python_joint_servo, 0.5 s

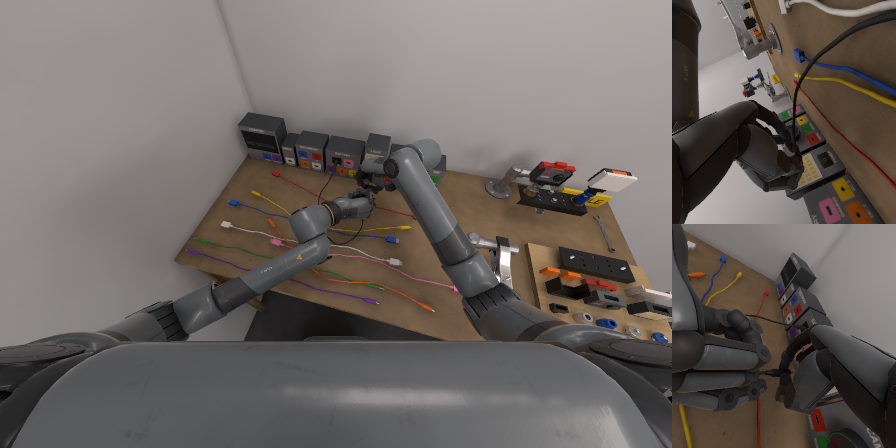R joints 20 19 -20 102 37 -72 -12, 591 -98 898, 3 6 -100, 72 69 6, 0, tips 16 35 107, 25 54 109, 6 45 64, -14 43 57. L joints 15 27 -55 105 1 -15 -51, 546 -77 919, 92 -24 -29, 25 97 -1, 14, tips 25 -24 124, 26 -74 125, 6 -35 76, -12 -33 68. Torso joints 700. Base. Head 0 58. Camera 119 0 1440, 53 0 -85, 0 -100 0
right.servo_j([0.346, 0.339, -0.356, 1.782, 0.645, -1.264, -0.213])
right.gripper.move(0.000)
right.move_thumb(0.016, 0.035, 0.107)
right.move_index(0.025, 0.054, 0.109)
right.move_middle(0.006, 0.045, 0.064)
right.move_ring(-0.014, 0.043, 0.057)
left.servo_j([0.267, 0.480, -0.963, 1.835, 0.015, -0.261, -0.898])
left.gripper.move(0.014)
left.move_thumb(0.025, -0.024, 0.124)
left.move_index(0.026, -0.074, 0.125)
left.move_middle(0.006, -0.035, 0.076)
left.move_ring(-0.012, -0.033, 0.068)
torso.move(0.700)
base.move(0.000, 0.000, 0.000)
head.move(-0.001, 1.014)

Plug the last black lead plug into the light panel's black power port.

right.move_thumb(0.019, 0.045, 0.102)
right.move_index(0.024, 0.044, 0.102)
right.move_ring(-0.013, 0.043, 0.057)
left.servo_j([0.285, 0.414, -0.953, 1.736, -0.007, -0.204, -0.923])
left.gripper.move(0.013)
left.move_middle(0.006, -0.035, 0.075)
left.move_ring(-0.013, -0.034, 0.068)
